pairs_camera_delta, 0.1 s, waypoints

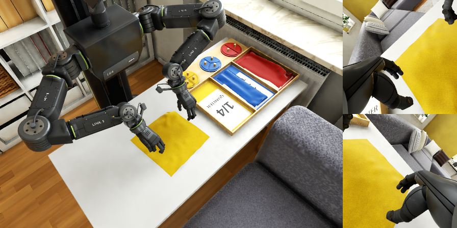R -65 131 994, 8 60 80, 80 44 -41, 49, tips 13 8 105, 20 70 105, 5 70 105, -8 34 56, -18 33 50. L 60 -2 1069, 1 57 82, -66 -61 44, 49, tips 12 -8 104, 20 -70 106, 5 -70 105, -8 -34 56, -18 -33 50. Base. Camera 926, -5 -58 -81

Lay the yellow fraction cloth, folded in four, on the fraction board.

R: position x=+21 y=+5 z=-15 rotation rx=+0.5 ry=+0.4 rz=+1.6 thumb thumb_x=+0 thumb_y=+0 thumb_z=+0 index index_x=+0 index_y=+0 index_z=+0 middle middle_x=+0 middle_y=+0 middle_z=+0 ring ring_x=+0 ring_y=+0 ring_z=-1 little little_x=+0 little_y=+0 little_z=+0 | L: position x=+9 y=+19 z=-15 rotation rx=-3.5 ry=-4.7 rz=-7.7 grip=-1 thumb thumb_x=+0 thumb_y=+0 thumb_z=+0 index index_x=+0 index_y=+0 index_z=+0 middle middle_x=+0 middle_y=+0 middle_z=+0 ring ring_x=+0 ring_y=+0 ring_z=+0 little little_x=+0 little_y=+0 little_z=+0 | base forward=+0 left=+0 turn_left=+0.0
